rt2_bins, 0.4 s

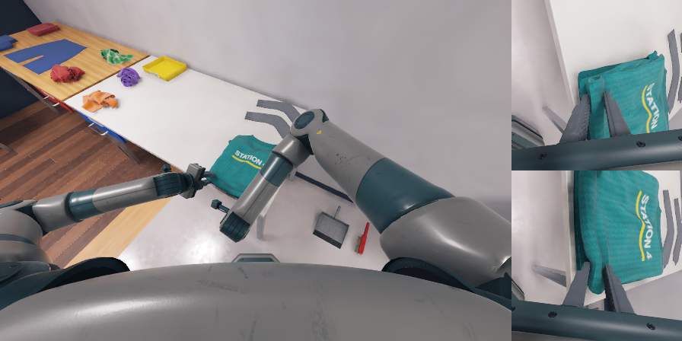R 419 34 868, 65 -10 -75, 59 -56 58, 26. L 520 207 865, 55 -28 -79, 66 -42 62, 26. Base. Head 0 57. Camera 125 3 1547, 54 0 -84, 0 -100 0

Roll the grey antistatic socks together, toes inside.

0 125 131 133 128 128 128 203 125 130 133 128 128 128 203 128 128 128 128 128
